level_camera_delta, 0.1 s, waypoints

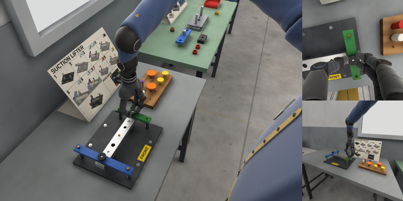R -82 753 693, 1 100 0, 63 -1 78, 20, tips 0 -23 176, 15 18 177, -15 20 177. Base. Camera 856, 0 71 71, 100 0 0

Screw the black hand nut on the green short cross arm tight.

R498500500501548500485t500522491i500483493m500483493 B500500500
